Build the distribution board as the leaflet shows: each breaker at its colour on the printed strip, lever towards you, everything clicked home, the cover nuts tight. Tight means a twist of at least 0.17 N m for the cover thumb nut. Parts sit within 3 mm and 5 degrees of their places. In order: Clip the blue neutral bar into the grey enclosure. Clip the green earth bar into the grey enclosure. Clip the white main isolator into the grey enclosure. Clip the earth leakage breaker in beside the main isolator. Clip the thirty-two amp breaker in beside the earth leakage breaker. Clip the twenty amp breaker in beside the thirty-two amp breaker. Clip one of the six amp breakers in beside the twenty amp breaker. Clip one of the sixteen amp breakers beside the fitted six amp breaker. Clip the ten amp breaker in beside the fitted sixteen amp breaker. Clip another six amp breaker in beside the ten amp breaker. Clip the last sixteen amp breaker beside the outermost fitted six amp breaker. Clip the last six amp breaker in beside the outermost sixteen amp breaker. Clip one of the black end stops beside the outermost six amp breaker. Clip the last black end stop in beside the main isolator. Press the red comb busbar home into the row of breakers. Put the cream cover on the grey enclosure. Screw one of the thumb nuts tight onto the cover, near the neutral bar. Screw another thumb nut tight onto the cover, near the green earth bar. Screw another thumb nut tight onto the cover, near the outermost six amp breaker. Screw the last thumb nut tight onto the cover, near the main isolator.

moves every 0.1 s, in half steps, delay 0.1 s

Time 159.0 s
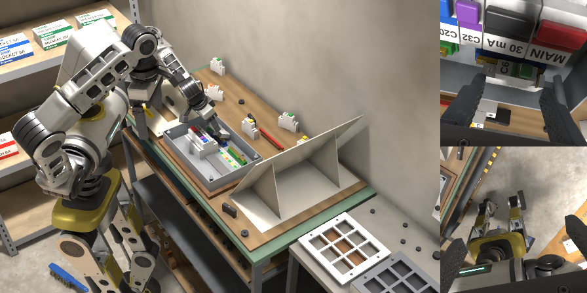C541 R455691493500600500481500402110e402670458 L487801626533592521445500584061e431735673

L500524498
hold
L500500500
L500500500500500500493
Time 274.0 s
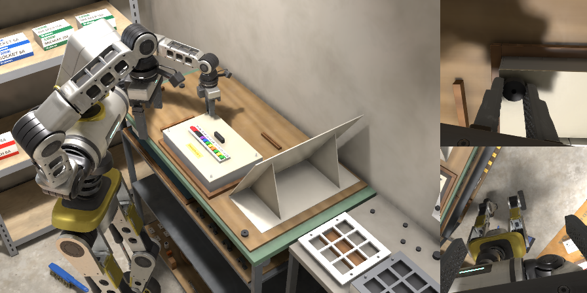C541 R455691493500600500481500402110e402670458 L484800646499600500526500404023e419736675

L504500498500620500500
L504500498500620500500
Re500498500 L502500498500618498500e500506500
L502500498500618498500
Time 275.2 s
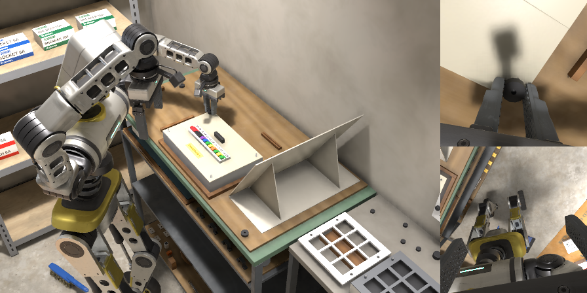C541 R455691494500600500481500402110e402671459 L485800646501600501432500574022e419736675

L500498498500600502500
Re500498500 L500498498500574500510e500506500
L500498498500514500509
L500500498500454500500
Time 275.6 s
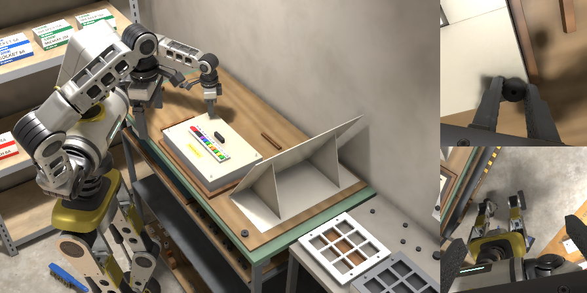C541 R455691493500600500481500402110e402670459 L485800646501600500499500600033e419736675

L498502500500412502500
L500500500498390500500
L500500500500384500500
L500500500500382500500
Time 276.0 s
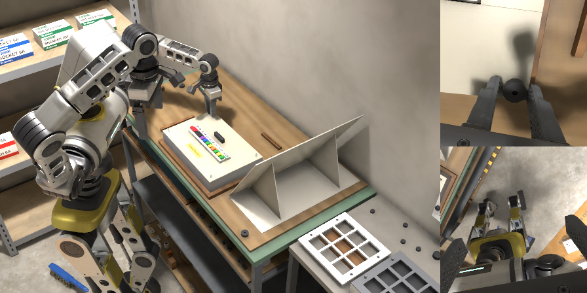C541 R455691493500600500481500402110e402670459 L485800646500600500446500584031e419736675

Re500498500 L500500500500382500500e500506500
L500500500500382500500
L500500500500382500500
L500502500500382500500
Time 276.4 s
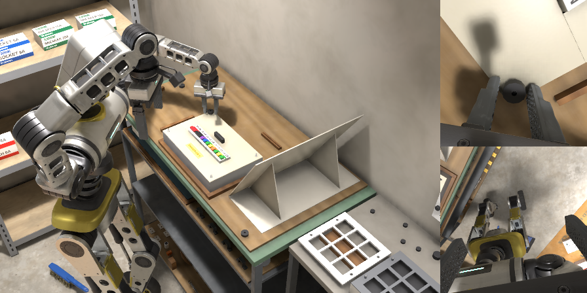C541 R455691493500600500481500402110e402670459 L485800646500600500401500511031e419737675

L500500500500382500500
L500500500500382500500
Re500498500 L500500500500382500500e500506500
L500500500500382500500
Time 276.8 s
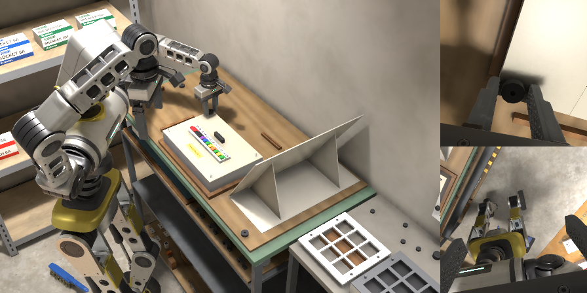C541 R455691493500600500481500402110e402670459 L485800646500600500429500430031e420736675

L500500500500382500500
L498500500500382500500
L500500500500382500500
L500500500500382500500
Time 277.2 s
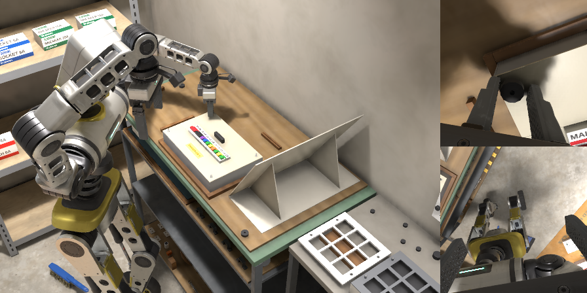C541 R455691493500600500481500402110e402670459 L485800646500600500509500400031e420736675

L500500500500382500500
L500500500500384500500e496504500
L500500500500384498500
L500500500500382498500
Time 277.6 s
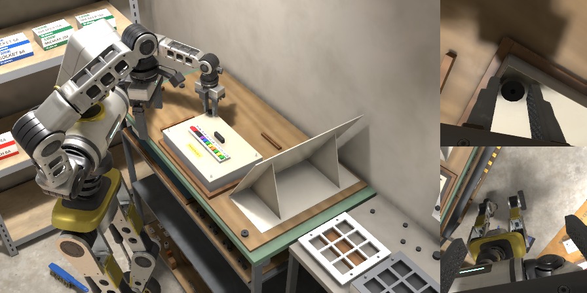C541 R455691493500600500481500402110e402670459 L485800646499600500583500444031e420736675

L500500500500382500500
L500500500500384500500
Re500498500 L502500500500400500500e500506500
L500500500500422500500
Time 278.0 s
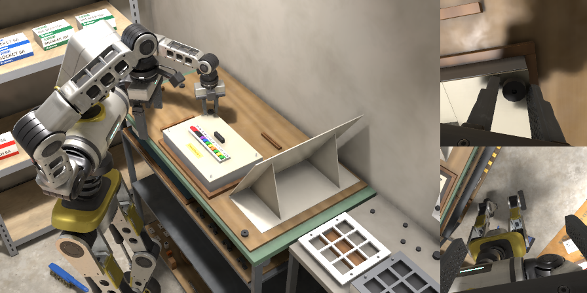C541 R455691493500600500481500402110e402670459 L485800646500600500596500529031e419736675

L500500500500456500500
hold
L500498500500498500500
hold
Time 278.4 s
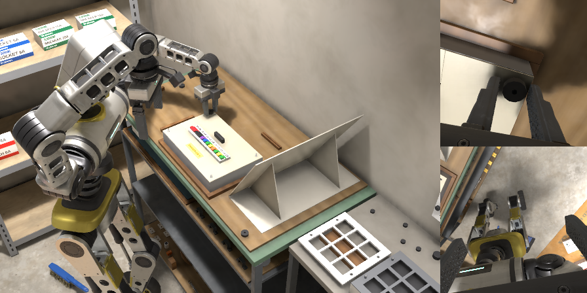C541 R455691493500600500481500402110e402670459 L485800646500600500579500561031e419737675

L500500500500506500486
L500500500500532500500
L500500500500562500500
L500500500500590500500
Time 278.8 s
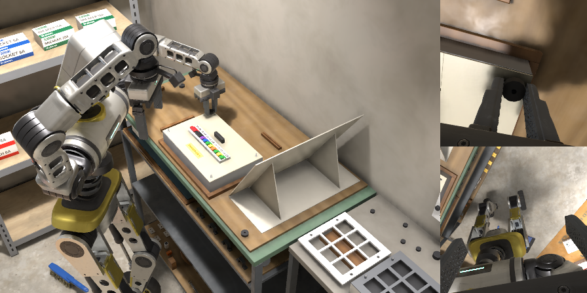C541 R455691493500600500481500402110e402670459 L485800646500600500584500553023e419737675

L500500500500608500500
L500500500500616500500
Re500498500 L502500500500618500500e500504500
L502500500500618500500
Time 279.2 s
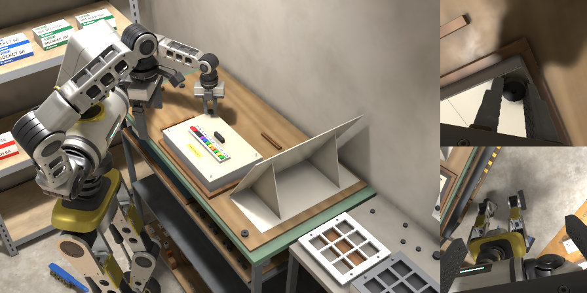C541 R455691493500600500481500402110e402670459 L485800646500600500598500480023e419736675

L502500500500618500500
L502500500500618500500
L502500500500618500500
L502500500500618500500
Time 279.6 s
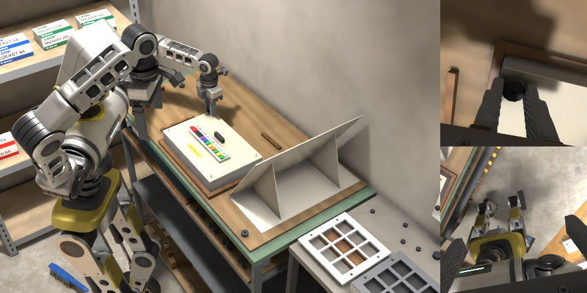C541 R455691493500600500481500402110e402670459 L484800646500600500547500412023e419736675

Re500498500 L502500498500618500500e502506500
L502500498500618500500
L502500498500618500500
L502500498500618500500
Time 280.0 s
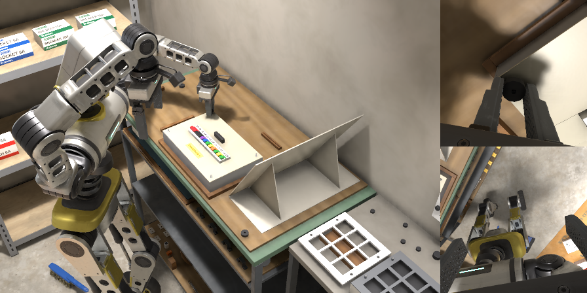C541 R455691494500600500481500402110e402670459 L484800646500600500461500408023e419737675

L502500498500618500500
L502500496500618500500
L502500496500620500500e502502500
L502500496500620500500
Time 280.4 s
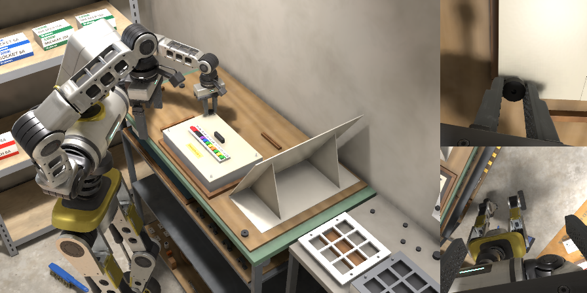C541 R455691494500600500481500402110e402670459 L485800647500600501404500472023e419736675

L502500496500618502500
L500500496500618502500
Re500498500 L500500496500618500500e500504500
L500500496500618500500
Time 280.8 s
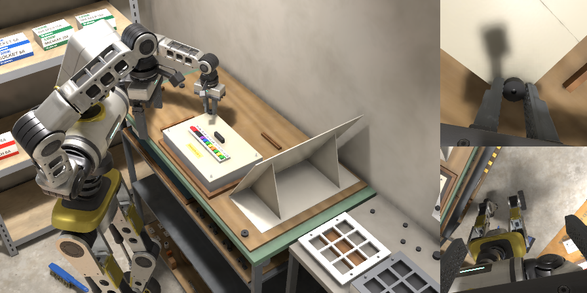C541 R455691494500600500481500402110e402670459 L485800647500600501418500557023e419736675

L500500496500616500500
L500500498500600502500
L500500498500574502510
L500500498500514500508
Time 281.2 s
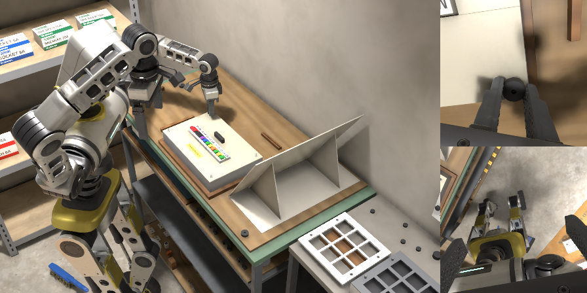C541 R455691494500600500481500402110e402670459 L485800646500600500487500599023e419736675

L500500498500454500500
Re500498500 L500500500500412500500e498506500
L500500500500390500500
L500500502500384500500
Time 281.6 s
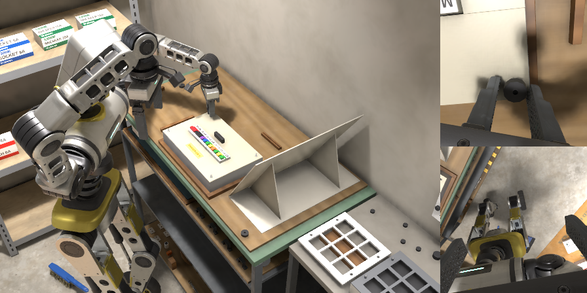C541 R455691493500600500481500402110e402670459 L485800646500600500466500594031e419736675

L498500500500382500500
L500500500500382500500
L500500500500382500500
L500500500500382500500e500504500
